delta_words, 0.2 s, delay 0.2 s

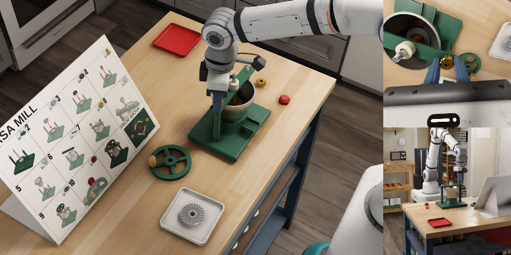R 60 942 867, 0 100 0, -14 0 -99, 26. Base. Camera 1116, 0 77 64, 100 0 0

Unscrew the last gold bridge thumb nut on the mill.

R up 1 ccw 52 tipleft 1 close 12 B500500500
